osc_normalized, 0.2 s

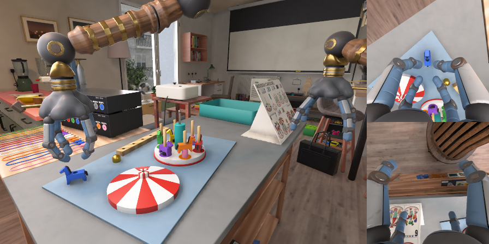R 407 11 130, 0 0 -100, 0 100 0, 195, tips 0 -110 179, 109 0 179, 0 109 179, -109 0 179. L 270 849 105, -1 -1 -100, 41 91 -2, 47, tips 0 33 179, 33 0 179, 0 -33 179, -33 0 179. Base. Camera -259 548 346, 96 -3 -28, -3 -100 0

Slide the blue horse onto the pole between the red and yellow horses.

[-0.001, 0.002, 0.001, 0.000, 0.000, 0.000, -1.00, 0.000, 0.000, 0.000, 0.000, 0.000, 0.000, 0.000, 0.000, 0.000, 0.000, 0.000, 0.000, -0.041, 0.055, -0.064, 0.009, -0.013, 0.026, 0.52, 0.000, 0.000, 0.000, 0.000, 0.000, 0.000, 0.000, 0.000, 0.000, 0.000, 0.000, 0.000, 0.000, 0.000, 0.000]
